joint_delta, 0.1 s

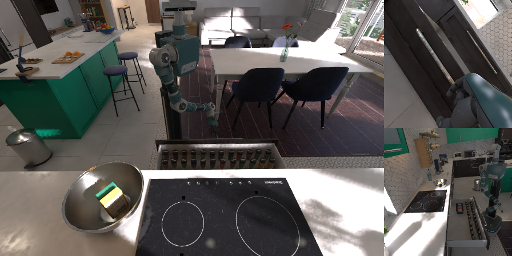R joints 9 -9 -83 58 -42 -101 107, 298 89 612, 19 -38 -90, 85 -39 35, 28, tips 15 17 124, 15 77 125, 6 43 74, -10 40 66, -22 39 60. Torso joints 723. Camera 925 -764 1554, -55 54 -64, 71 71 -1

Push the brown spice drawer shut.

R505512505512503505494501i500500500m500500500r500500500l500500500
